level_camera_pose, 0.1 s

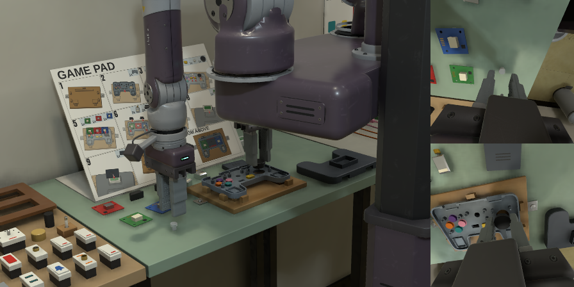R 77 488 1352, 0 100 0, 78 0 63, 30. L -98 496 1122, 0 100 0, 63 0 -78, 28. Base. Camera 546, -1 32 95, 100 4 0
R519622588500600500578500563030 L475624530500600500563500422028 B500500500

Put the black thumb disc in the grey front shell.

R519622588500600500578500563023 L475624531
